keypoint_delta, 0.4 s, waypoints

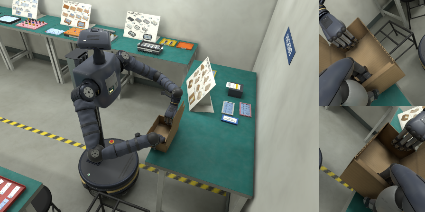R 30 1139 937, 2 100 0, 31 0 95, 5, tips 16 36 124, 21 56 125, 4 56 125, -12 54 121, -27 54 109. L 116 1113 1151, 4 100 6, 44 -8 89, 3, tips 16 -40 122, 20 -58 123, 4 -58 123, -12 -58 120, -27 -60 109. Base. Camera 1956, 3 65 76, 100 -5 0

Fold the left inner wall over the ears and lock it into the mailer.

R534493465503501505499501496t501520492i499489496m500496498r500499500l500499500 L527492466497501497502500504t501481492i501509497m500502499r500501500l500500500 B500500499
